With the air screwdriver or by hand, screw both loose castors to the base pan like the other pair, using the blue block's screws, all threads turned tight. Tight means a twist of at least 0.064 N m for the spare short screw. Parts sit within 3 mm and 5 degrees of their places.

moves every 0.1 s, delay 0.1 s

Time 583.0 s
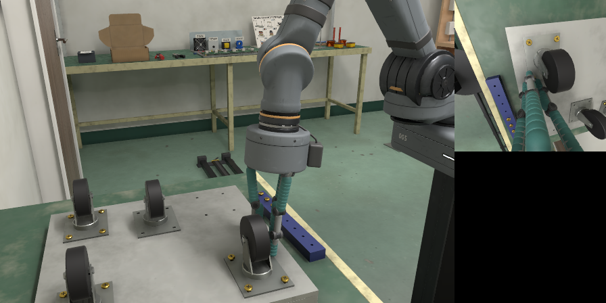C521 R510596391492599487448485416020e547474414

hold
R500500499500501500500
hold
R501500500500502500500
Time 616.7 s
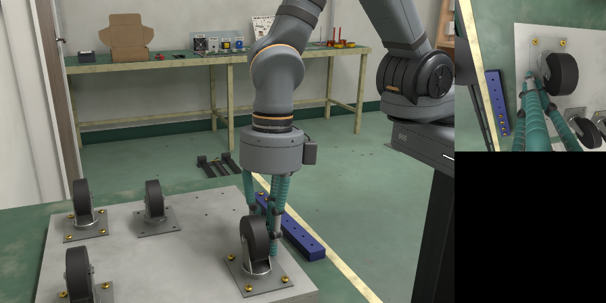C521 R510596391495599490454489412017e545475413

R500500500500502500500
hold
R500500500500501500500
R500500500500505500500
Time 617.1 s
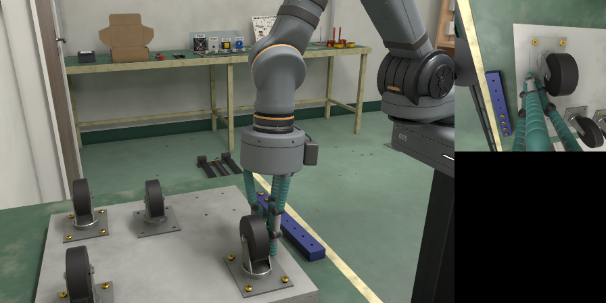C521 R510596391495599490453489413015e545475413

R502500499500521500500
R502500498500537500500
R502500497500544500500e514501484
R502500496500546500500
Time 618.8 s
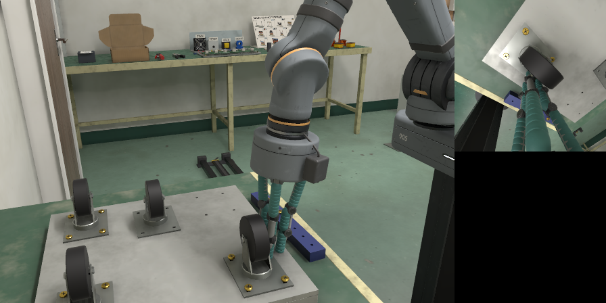C521 R512596390489599497406488469019e552475406

R497500502500453499500
R497500502499456500500
R498500501499473500500
R499500500500491500481
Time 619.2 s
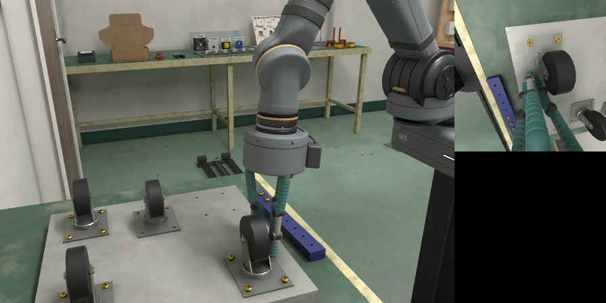C521 R510596391494599491447489416019e546475412

hold
R501500500500501500500
R500500500499502500500
R501500501500502500500
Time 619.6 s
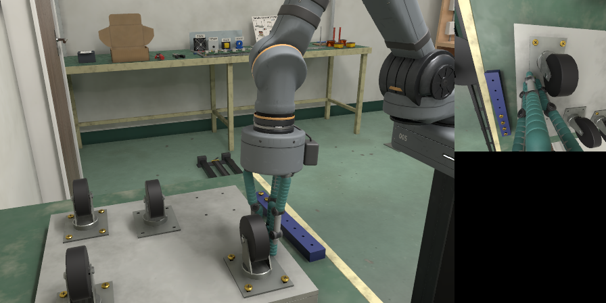C521 R510596391495599490454489412015e546475412

R501500501500502500500
R501500500500505500500
R502500500500520499500
R503500499500537499500
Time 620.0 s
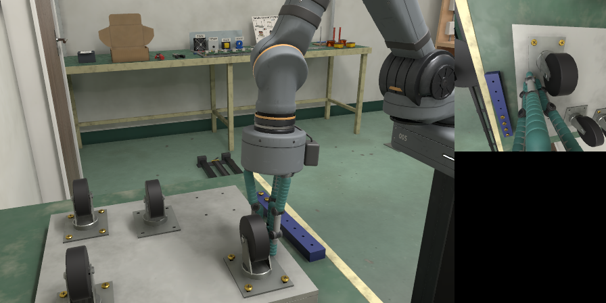C521 R510596391494599490450488414014e546475412

R503500498500545500500
R504500498500546499500
R502500497500545499500
R501500496500542499500
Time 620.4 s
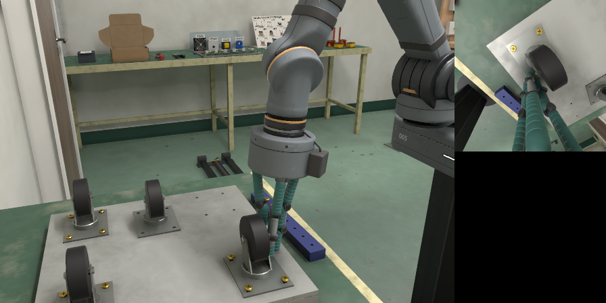C521 R511596390489599496410488459014e551475407

R501500498499527500500
R501500499499510500510
R501500500499502500505
hold
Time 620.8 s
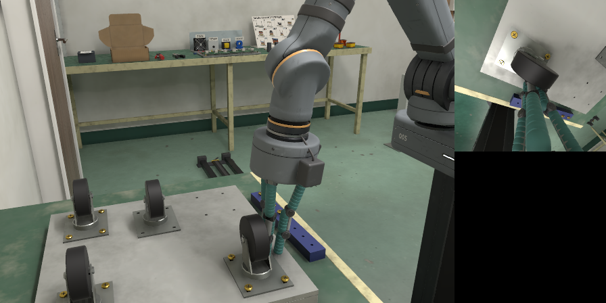C521 R511596389489599500401489498017e553476403

hold
hold
hold
R499500501500485500500
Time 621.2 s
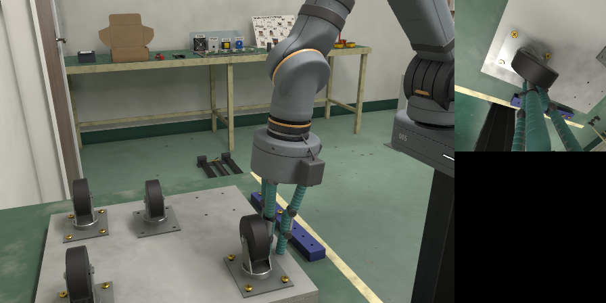C521 R512596389489599500401489498019e553476404

R499500502500469500500
R499500503500463500500
R499500503500466499500e494499509
R499500501499479500500
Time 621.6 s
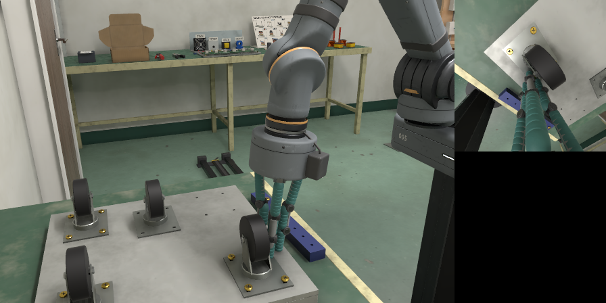C521 R511596390490599496411489457019e551475407

R500500500499493500481
R500500500500500500500
R500501500500502500500
hold
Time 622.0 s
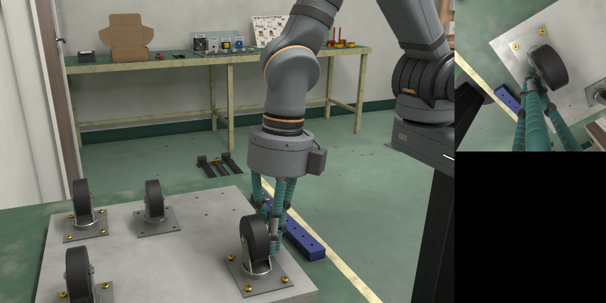C521 R511596391490599494416489447016e550475408

R500500500500501500500
R500500500500502500500
R500500499500504500500
R501500499500516500500
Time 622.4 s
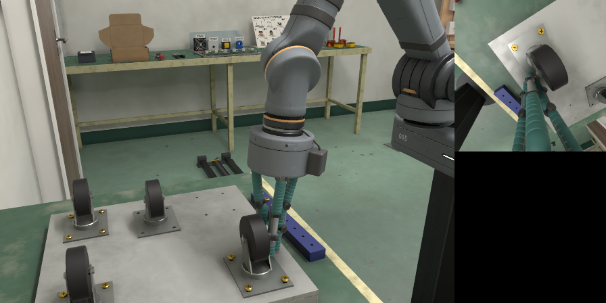C521 R511596390490599494415488448014e550475408

R501500498500528500500
R501500497500533499500
R501500497500532499500
R501500498499520500500
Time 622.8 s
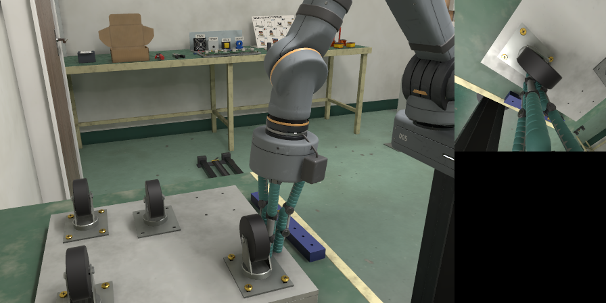C521 R511596390489599498403489480014e552476405

R500500499499507500510
R500500500500501500505
hold
hold
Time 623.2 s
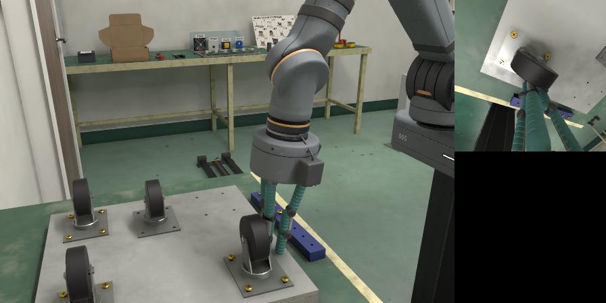C521 R511596389489599500401489498019e553476403

hold
R500500500
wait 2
R500500501500483499500
R500500503500466499500
R498500504499459499500
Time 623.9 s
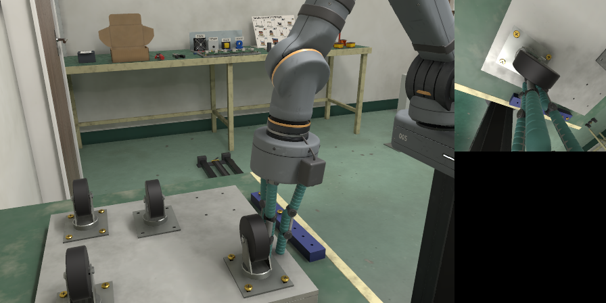C521 R512596389489599499401489488019e552476404

R498500503499462499500
R499500502500477500500
R500501500500492500481
R501500499500500500500
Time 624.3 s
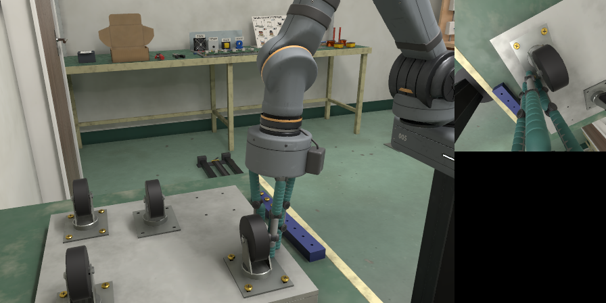C521 R511596391492599494419490442019e549475409

R500500500
R500500500500502500500
hold
hold
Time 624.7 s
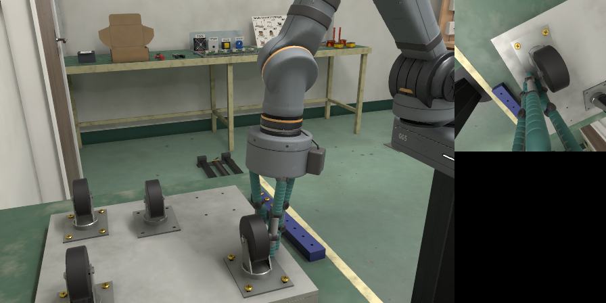C521 R511596391491599494419490442015e549475409

R500500500500502500500
hold
R500500500500503500500
R500500500500505500500
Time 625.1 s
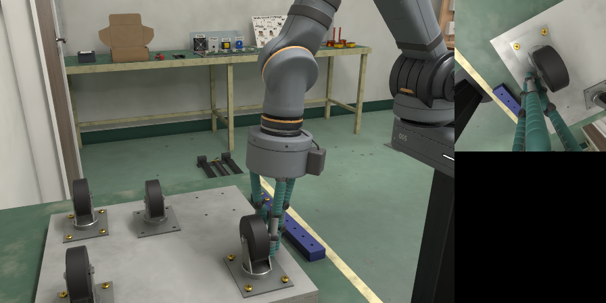C521 R511597391491599494418490443014e549475409

R500500500500507500500
R500500500500507500500
R500500500500506500500
R500500500500505500500
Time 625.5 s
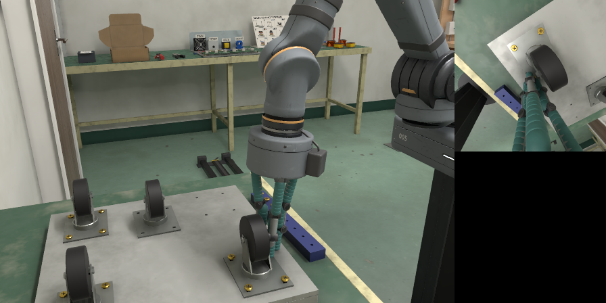C521 R511597390491599495414490450014e550475408

R500500500500504500500
R500500500500504500500
R500500500500504500500
hold
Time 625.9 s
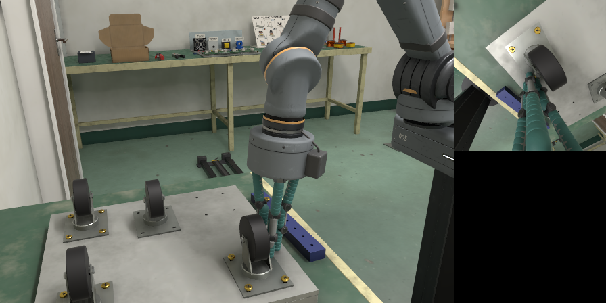C521 R511597390491599496411490456014e550475407

R500500500
hold
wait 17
R500500500500500500510
R500500500500497500505
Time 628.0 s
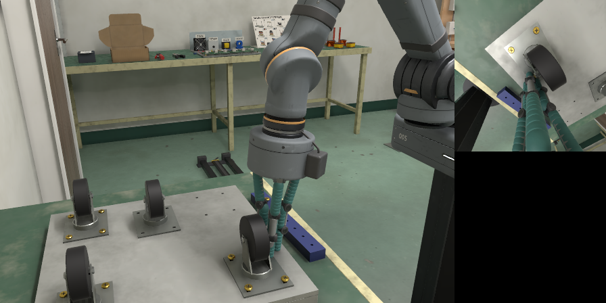C521 R511597390490599496410490457014e550475407

R500499501500494500500
R500500501500491500500
R499500500499491500500
R499500500
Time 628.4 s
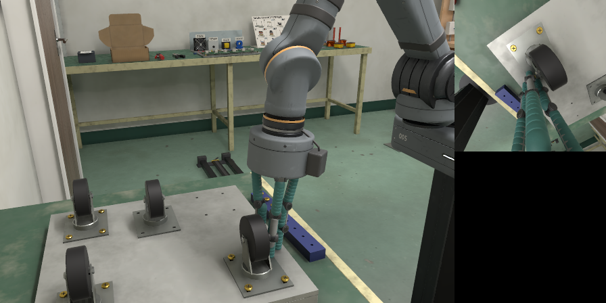C521 R511596391491599495414490450020e550475408

R500500500500499500480
hold
R500501500500501500500
R500501500500502500500
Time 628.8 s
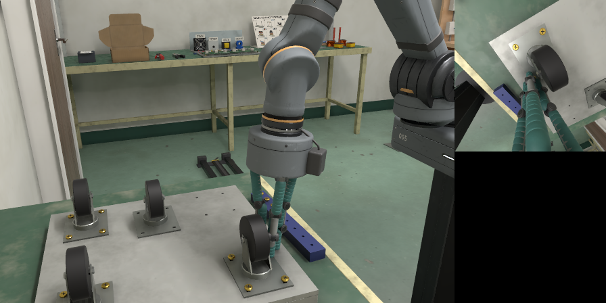C521 R511596390491599494416489446016e549475409

hold
R500500500500502499500
R500500500500502499500
R500500500500504500500
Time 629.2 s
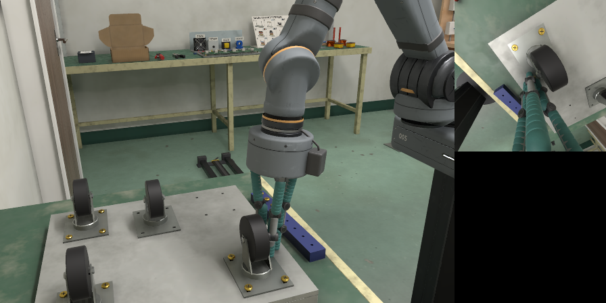C521 R511596390491599494415489448014e549475408

R501500500500505500500
R501500500500505500500
R501500500500505500500
R500500500500504500500
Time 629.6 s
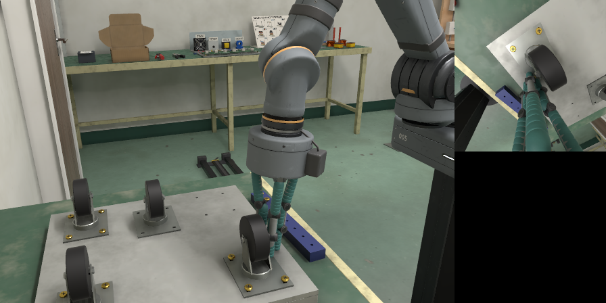C521 R511596390491599495412490453014e550475408

R500500500500503500500
hold
R500500500500502500500
hold
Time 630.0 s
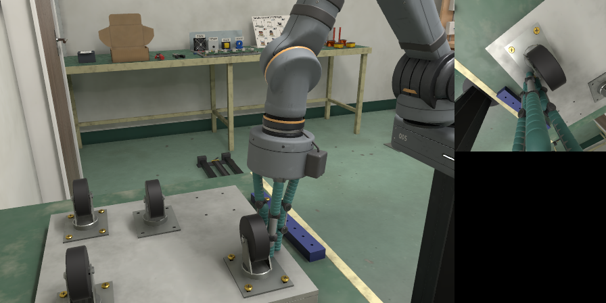C521 R511596390491599495411489456014e550475408

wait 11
R500500500500500500500
hold
hold
hold
hold
hold
hold
hold
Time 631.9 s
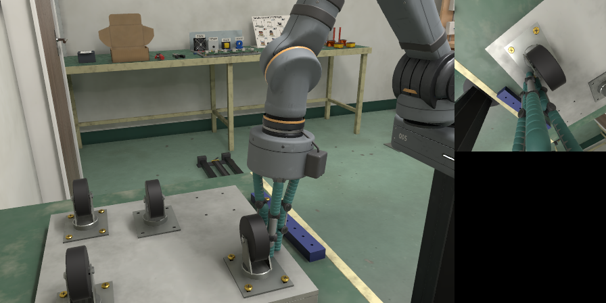C521 R511596390491599495410490457014e550475407

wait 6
R500500500500500500510
R500500500500500500505
hold
hold
hold
